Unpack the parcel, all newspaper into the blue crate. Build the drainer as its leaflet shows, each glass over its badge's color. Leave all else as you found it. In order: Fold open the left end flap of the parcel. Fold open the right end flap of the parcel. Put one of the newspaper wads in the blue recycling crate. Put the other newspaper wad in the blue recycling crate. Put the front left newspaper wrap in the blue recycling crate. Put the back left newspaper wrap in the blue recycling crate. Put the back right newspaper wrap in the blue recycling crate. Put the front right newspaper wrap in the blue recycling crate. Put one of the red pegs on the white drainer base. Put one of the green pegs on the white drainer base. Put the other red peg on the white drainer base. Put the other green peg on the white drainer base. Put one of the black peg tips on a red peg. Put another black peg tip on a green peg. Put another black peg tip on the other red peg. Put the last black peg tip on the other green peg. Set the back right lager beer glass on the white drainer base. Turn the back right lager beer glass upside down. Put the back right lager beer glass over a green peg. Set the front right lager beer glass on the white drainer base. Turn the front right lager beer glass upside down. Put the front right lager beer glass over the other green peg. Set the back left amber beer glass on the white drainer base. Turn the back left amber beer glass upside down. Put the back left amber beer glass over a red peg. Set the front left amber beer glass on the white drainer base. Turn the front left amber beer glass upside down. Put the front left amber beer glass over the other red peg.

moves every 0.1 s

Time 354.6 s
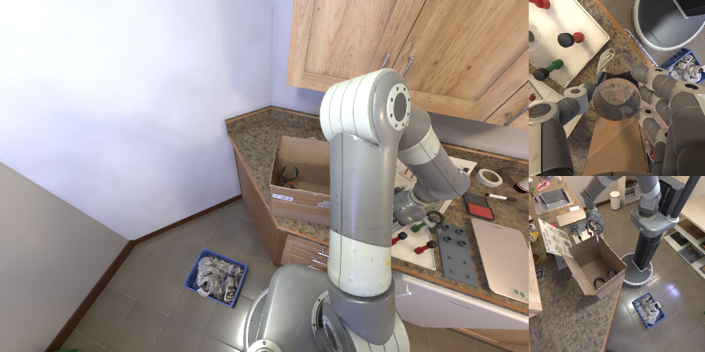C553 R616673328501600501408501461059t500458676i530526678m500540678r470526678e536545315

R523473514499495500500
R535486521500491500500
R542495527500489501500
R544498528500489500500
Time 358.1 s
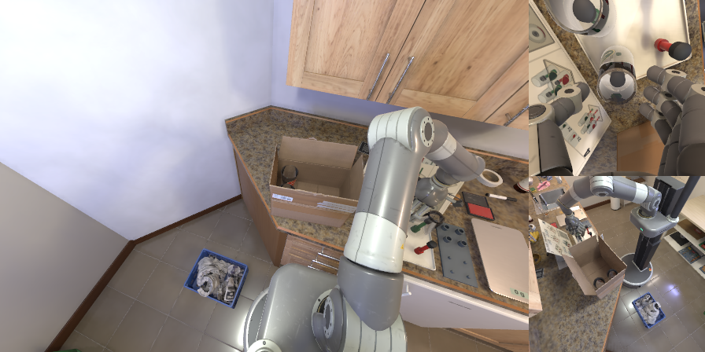C553 R656689354501600501427501432077t500449676i530549678m500549678r470548678e572573334

R499447499501493499500
R500448499502489499500
R500449500503486498500
R496451501503485498500
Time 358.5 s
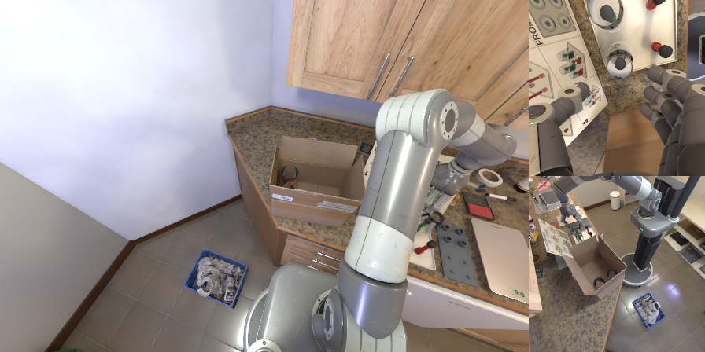C553 R656666354504600505441506420077t500449676i530549678m500549678r470548678e567558325

R490454503502485498500t500503500i500498500m500498500r500497500
R482460508501485499500t500511500i500489500m500489500r500489500
R475466511501485500500t500512500i500488500m500488500r500488500
R467472515500485500500t500512500i500488500m500488500r500488500
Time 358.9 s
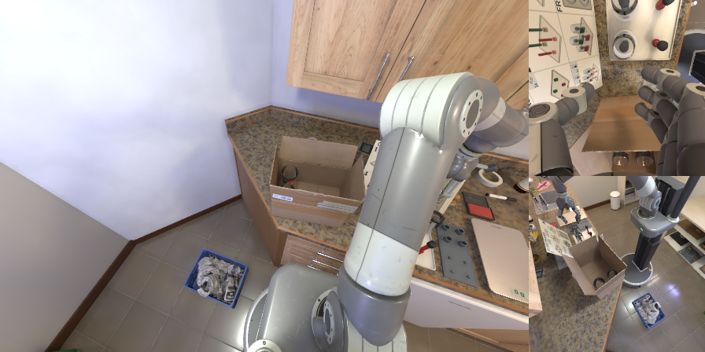C553 R647649358504600509461510408059t500458676i530539678m500540678r470539678e560546315

R460477517500485500500t500511500i500490500m500489500r500494500
R456483519500485500500t500505500i500495500m500495500r500494500
R455487520499485501500t500505500i500495500m500495500r500496500
R454491520499485501500t500503499i500498499m500498499r500497499
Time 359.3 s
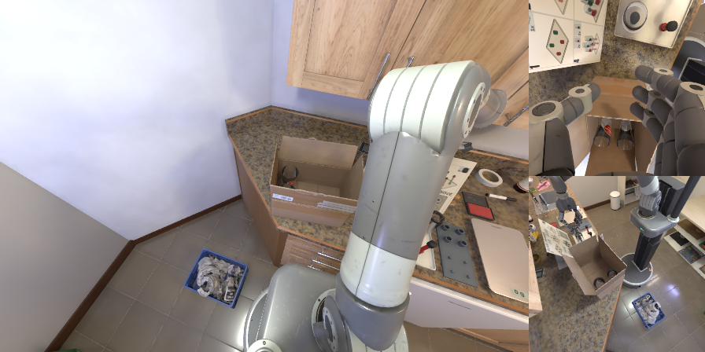C553 R627641366502600509484509402044t500465676i530532678m500532678r470532678e550539308

R453495520500486501500t500502500i500498500m500498500r500498500
R451498519500485501500t500503500i500498500m500498500r500498500
R451499518499485500500t500501500i500499500m500499500r500499500
R451500517500485500500
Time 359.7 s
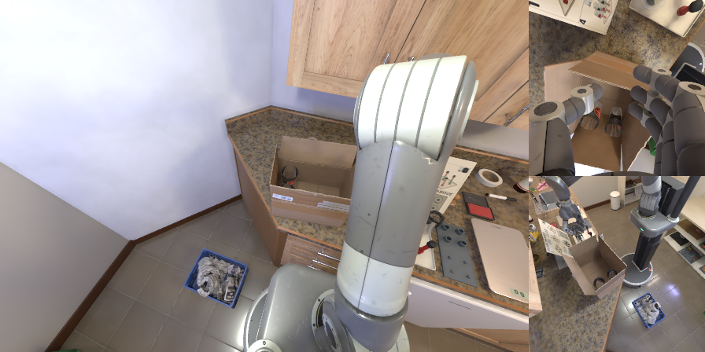C553 R606640375500600509506509401039t500467676i530530678m500530678r470530678e542536303

R450501515500485501500
R450501514500485501500i500501500
R451502514500485500500r500501500
R450502514500485500500
